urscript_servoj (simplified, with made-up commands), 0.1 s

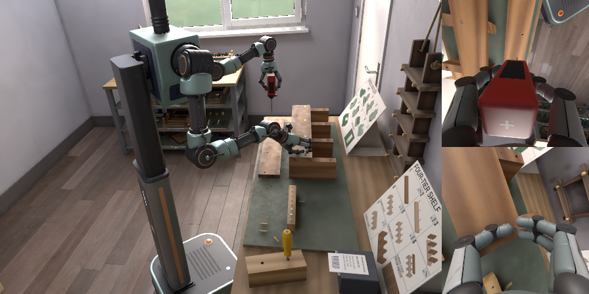R joints -14 7 108 -6 -47 56, 514 -299 954, 73 -13 -67, 40 -71 58, 6, tips 0 -13 129, 12 9 130, -12 12 131. L joints 50 -10 59 -4 -106 -29, 647 140 1090, 3 -4 -100, -82 57 -5, 35, tips 0 25 144, 12 -27 147, -12 -27 147. Torso joints 887. Base. Camera -380 -1300 1784, 37 78 -51, 87 -48 -10
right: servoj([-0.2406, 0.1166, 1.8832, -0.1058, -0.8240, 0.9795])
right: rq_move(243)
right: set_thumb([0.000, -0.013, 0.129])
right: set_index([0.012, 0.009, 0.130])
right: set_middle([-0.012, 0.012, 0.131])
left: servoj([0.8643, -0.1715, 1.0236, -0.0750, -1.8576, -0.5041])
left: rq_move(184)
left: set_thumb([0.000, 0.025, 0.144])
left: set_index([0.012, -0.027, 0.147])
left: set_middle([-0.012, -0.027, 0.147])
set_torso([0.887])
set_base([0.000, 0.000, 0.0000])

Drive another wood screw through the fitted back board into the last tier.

right: servoj([-0.2400, 0.1163, 1.8817, -0.1069, -0.8230, 0.9793])
right: rq_move(208)
right: set_thumb([0.000, -0.022, 0.130])
right: set_index([0.012, 0.017, 0.130])
right: set_middle([-0.012, 0.020, 0.131])
left: servoj([0.8658, -0.1714, 1.0237, -0.0746, -1.8589, -0.5038])
left: rq_move(214)
left: set_thumb([0.000, -0.008, 0.128])
left: set_index([0.012, 0.002, 0.135])
left: set_middle([-0.012, 0.001, 0.136])
set_base([0.000, 0.000, 0.0003])
